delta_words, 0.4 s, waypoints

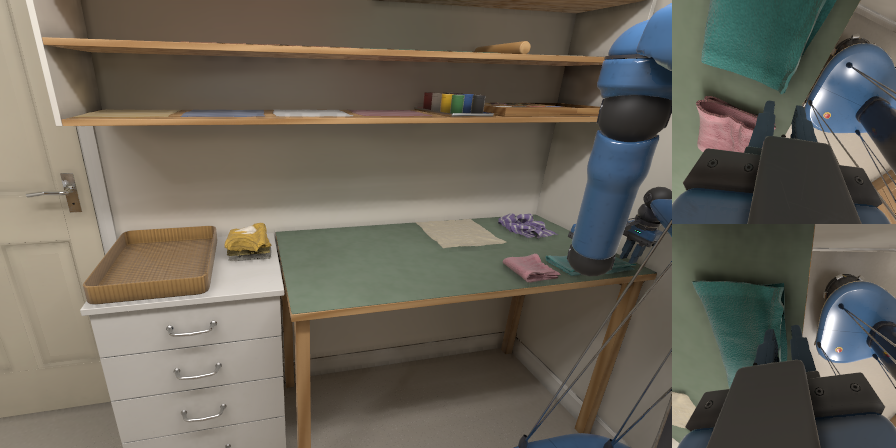R 1017 561 1177, -3 99 14, 41 14 -90, 20. L 811 558 1134, -4 99 14, 41 14 -90, 25. Base. Camera 620, 1 36 93, 100 -2 0

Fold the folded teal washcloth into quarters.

R left 47 up 2 away 7 tipnear 1 ccw 17 tipright 2 open 5 L left 41 up 4 away 7 tipnear 2 ccw 17 tipright 3 open 2 B500500500
